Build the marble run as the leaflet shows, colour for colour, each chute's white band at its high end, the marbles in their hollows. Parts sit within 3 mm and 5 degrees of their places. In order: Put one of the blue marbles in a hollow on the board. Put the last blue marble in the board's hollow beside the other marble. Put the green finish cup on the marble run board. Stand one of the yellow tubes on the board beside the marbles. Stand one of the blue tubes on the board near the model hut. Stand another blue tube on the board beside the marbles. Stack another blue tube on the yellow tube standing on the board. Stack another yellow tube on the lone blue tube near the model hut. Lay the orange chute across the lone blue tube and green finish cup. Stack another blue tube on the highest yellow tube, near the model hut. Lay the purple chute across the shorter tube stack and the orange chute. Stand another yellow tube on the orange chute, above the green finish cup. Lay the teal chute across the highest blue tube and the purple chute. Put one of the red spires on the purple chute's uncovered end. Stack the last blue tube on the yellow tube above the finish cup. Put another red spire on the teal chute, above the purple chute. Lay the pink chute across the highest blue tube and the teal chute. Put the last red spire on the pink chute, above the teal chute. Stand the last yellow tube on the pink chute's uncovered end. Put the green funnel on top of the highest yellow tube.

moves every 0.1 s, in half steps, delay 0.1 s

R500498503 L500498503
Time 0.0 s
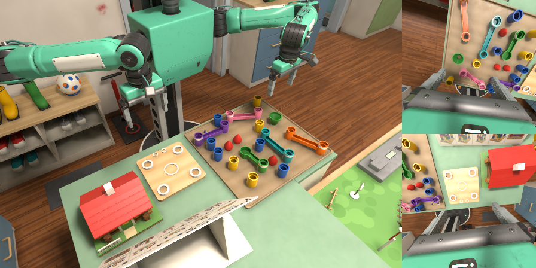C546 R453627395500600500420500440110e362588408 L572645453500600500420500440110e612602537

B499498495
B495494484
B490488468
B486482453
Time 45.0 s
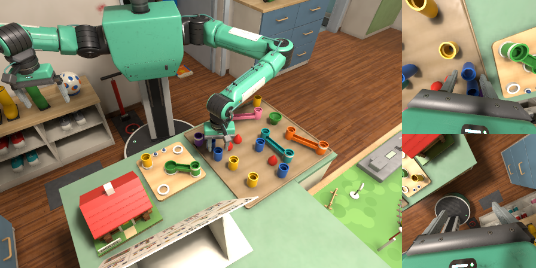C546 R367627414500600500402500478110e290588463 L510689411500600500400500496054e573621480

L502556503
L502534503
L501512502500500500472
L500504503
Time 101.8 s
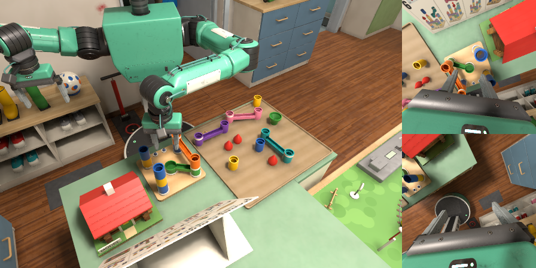C546 R367627414500600500402500478110e290588463 L468652388500600499401500513051e538606452

L559540588502544499496e585520546
L558544587503544500500
L558546587503544500500
L559548588503544500500
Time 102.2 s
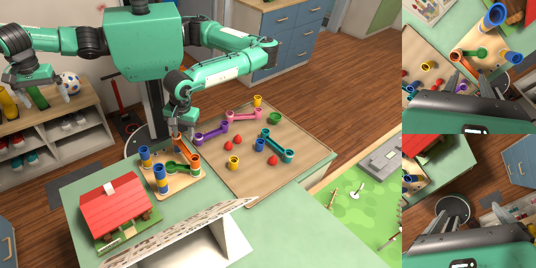C546 R367628414500600500402500478110e290588464 L480660406500600499410500543047e556611463

L559546588503544500500
L558546587502544499500
L557546585500542500497
L557548585501542502500e561520574
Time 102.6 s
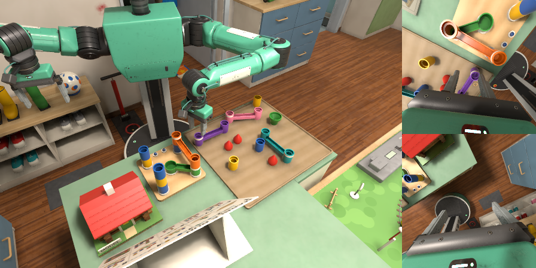C546 R367627414500600500402500478110e290588464 L493670424500600499428501570044e570617477

L555548583503540500500
L549546575502528499500
L543544563502516499500
L529534541500508500500
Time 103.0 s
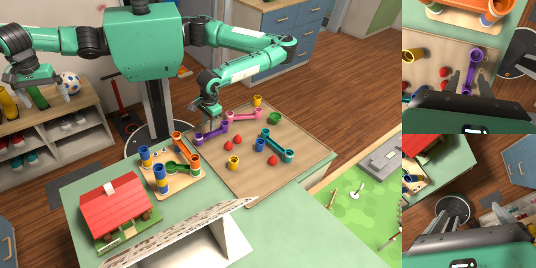C546 R367627414500600500402500478110e290588464 L503680439500600500445500583044e581621492

L515524524
L504512509
hold
hold
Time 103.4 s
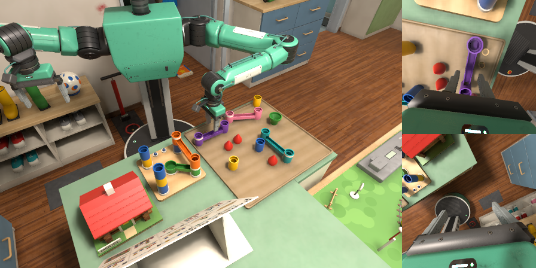C546 R367627414500600500402500478110e290588463 L505684442500600500446500584044e582623495

hold
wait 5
L500520503
L500542503
L500562503
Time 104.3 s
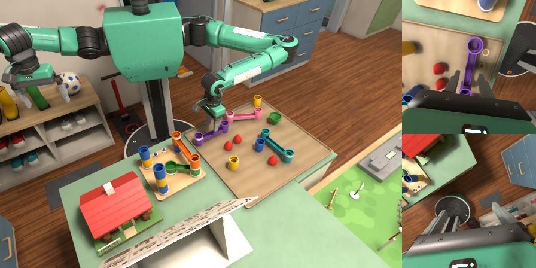C546 R367627414500600500402500478110e290588463 L505687442500600500446500584044e582625494

L500566503
L500548503
L501522502500500500469
L501508502
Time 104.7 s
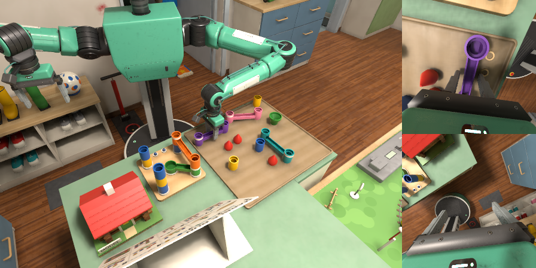C546 R367627414500600500402500478110e290588463 L505698442500600500446500584042e581630494

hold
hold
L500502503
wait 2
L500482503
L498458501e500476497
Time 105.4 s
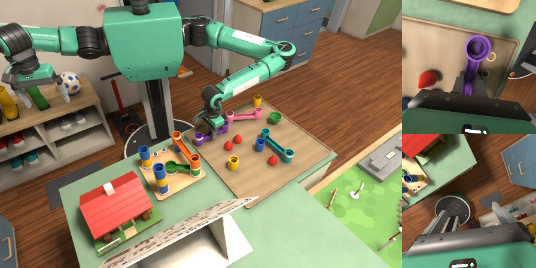C546 R367627414500600500402500478110e290588463 L505699442500600500446500584023e581630494

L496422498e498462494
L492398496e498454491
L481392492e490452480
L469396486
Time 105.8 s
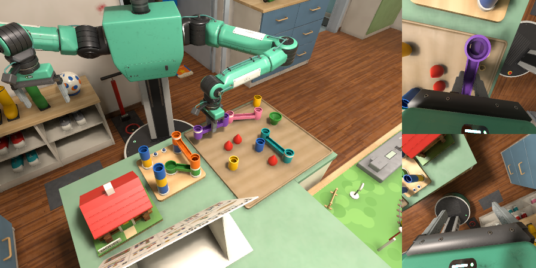C546 R367628414500600500402500478110e290588463 L504682442500600500446500584024e581621492

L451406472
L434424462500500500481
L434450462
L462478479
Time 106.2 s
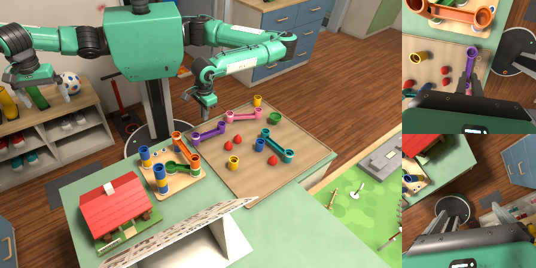C546 R367627414500600500402500478110e290588463 L494665436500600500446500584003e575614483

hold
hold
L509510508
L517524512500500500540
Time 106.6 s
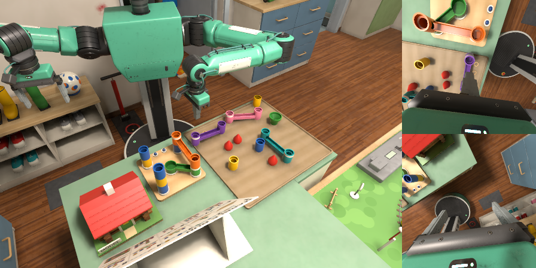C546 R367627414500600500402500478110e290588464 L490663433500600500446500584000e572613479

L528548521
L536564528500500500536
L535566526
L530556523498498501500
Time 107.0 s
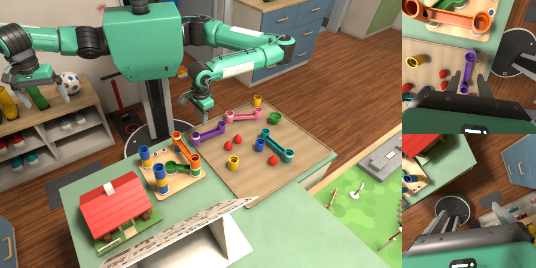C546 R367627414500600500402500478110e290588464 L496674438500600500446500584044e577620485

L519540516
L512524509500500500500
L505512504
hold
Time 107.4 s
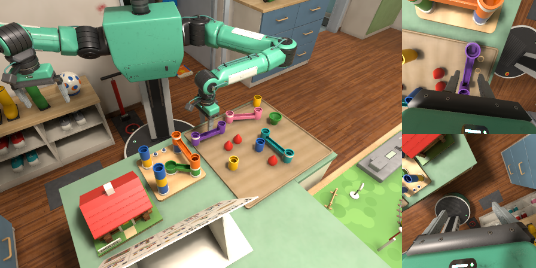C546 R367627414500600500402500478110e290588464 L499682440500600500446500584044e579623489

hold
hold
L504510505497500502500
L508524507495500506500
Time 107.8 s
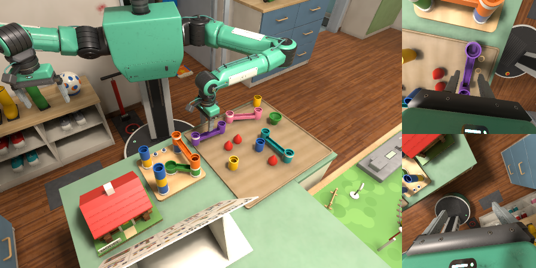C546 R367627414500600500402500478110e290588463 L499682440500600500446500584044e579623489

L510540507495500506500e514518525
L509550506495500506500e511518522
L505552504
L501548504
